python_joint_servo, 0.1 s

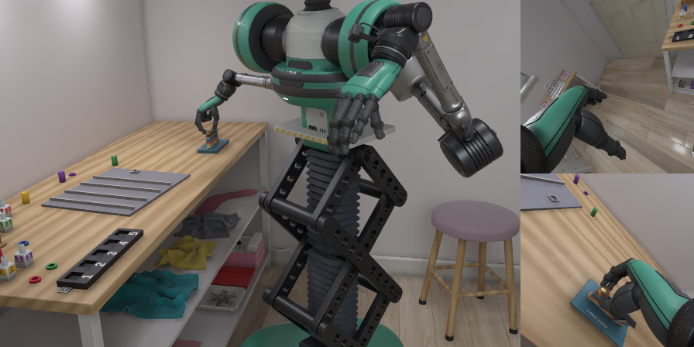R joints -48 19 88 74 81 -66 -53, -92 -730 85, 0 0 -100, 77 -64 0, 17, tips 14 31 124, 24 63 125, 6 64 125, -10 40 61, -21 40 55. L joints -4 44 50 138 65 -109 9, 321 405 333, 0 0 -100, -100 0 0, 96, tips 15 12 123, 21 -106 124, 4 -106 125, -13 -107 122, -28 -104 102. Torso joints 299. Base. Camera 1012 1027 576, -58 -75 -31, -79 62 -4
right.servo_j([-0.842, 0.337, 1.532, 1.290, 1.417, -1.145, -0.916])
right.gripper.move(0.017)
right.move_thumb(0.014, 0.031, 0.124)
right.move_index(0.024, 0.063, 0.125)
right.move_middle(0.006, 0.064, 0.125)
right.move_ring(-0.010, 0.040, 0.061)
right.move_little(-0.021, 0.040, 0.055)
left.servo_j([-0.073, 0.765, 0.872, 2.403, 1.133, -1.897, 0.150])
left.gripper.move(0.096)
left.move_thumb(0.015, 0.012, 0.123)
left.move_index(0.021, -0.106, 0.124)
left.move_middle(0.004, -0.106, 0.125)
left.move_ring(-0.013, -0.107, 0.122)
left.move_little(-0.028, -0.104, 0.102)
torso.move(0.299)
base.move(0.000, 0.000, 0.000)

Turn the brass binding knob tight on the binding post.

right.servo_j([-0.792, 0.214, 1.507, 1.528, 1.051, -1.002, -0.294])
right.gripper.move(0.003)
right.move_thumb(0.017, 0.042, 0.121)
right.move_index(0.023, 0.058, 0.124)
right.move_middle(0.006, 0.060, 0.124)
right.move_ring(-0.010, 0.040, 0.059)
right.move_little(-0.021, 0.040, 0.054)
left.servo_j([-0.071, 0.767, 0.872, 2.404, 1.135, -1.899, 0.152])
